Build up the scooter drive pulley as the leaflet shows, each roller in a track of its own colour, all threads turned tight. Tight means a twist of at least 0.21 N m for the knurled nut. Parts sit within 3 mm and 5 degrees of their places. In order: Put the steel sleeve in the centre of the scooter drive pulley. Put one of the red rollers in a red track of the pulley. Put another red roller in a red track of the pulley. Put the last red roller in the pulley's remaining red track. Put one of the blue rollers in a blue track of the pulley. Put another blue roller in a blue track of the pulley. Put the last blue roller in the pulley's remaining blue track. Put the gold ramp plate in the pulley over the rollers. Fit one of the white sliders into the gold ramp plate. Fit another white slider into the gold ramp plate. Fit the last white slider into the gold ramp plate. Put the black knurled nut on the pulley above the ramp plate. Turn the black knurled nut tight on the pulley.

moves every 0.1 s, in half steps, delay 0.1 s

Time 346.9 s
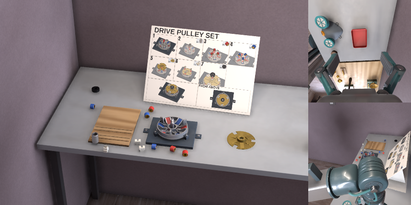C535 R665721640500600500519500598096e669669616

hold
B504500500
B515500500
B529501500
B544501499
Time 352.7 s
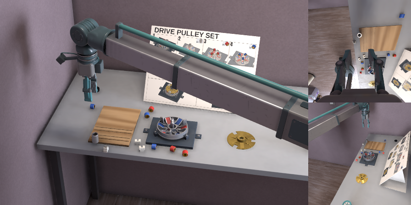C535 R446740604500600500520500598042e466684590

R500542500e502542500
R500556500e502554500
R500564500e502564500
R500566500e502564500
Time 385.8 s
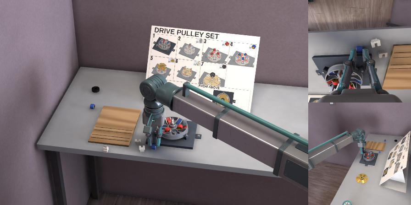C535 R498786598500600499402500518014e517730582

hold
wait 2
R500488500
R500472502500498500500
R509448509500490500500
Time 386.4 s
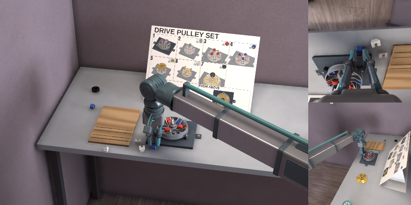C535 R498785598500600499402500518014e517729582

R525432519500480500500
R550424537500460500500
R572430552500442500500
R579452559500434500500
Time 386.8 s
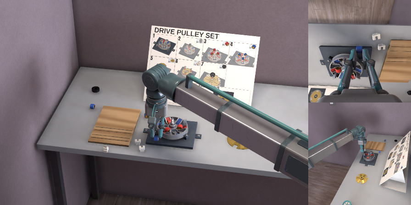C535 R503775602500600500400500504014e523719586

R575478556500438500500
R557504544500452500500
R541516530502468500500
R523516517502482500500
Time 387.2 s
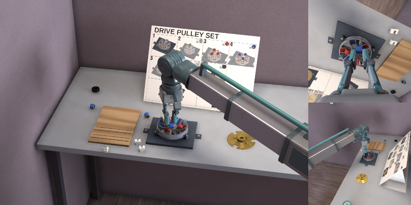C535 R515771610500600499404500471014e532717593

hold
hold
hold
hold
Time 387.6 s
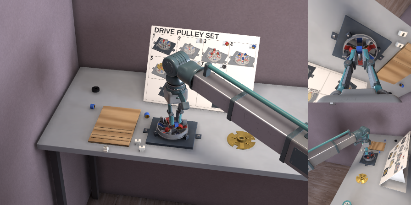C535 R517772612500600500406500466014e534718593

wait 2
R498508500
R498518500
R498526500
R500530500
R502528498
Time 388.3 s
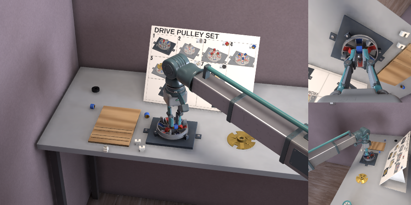C535 R516776612500600500406500466014e533721594

R502524500
R500516500
hold
hold
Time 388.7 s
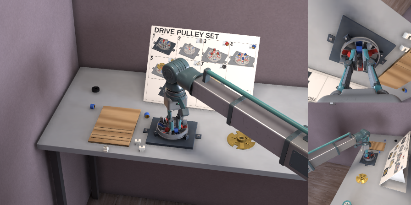C535 R517779612500600500406500466014e534724593

hold
R500500500500500500510
R500500500500500500505
hold
hold
